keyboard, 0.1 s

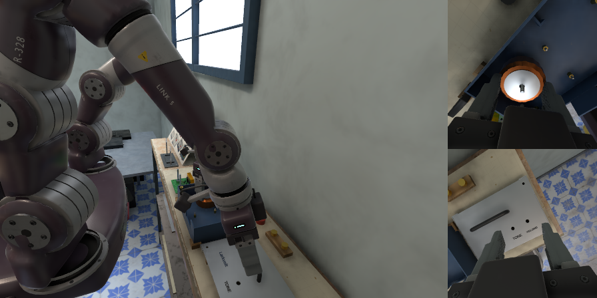R 64 331 311, 31 95 2, 6 0 -100, 59. L -38 424 649, -1 100 0, -57 0 -82, 64. Base. Camera 1336, 2 38 93, 100 -5 0

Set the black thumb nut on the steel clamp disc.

R> d1 r4 w14 q2 x5 L> a1 r12 w1 l1
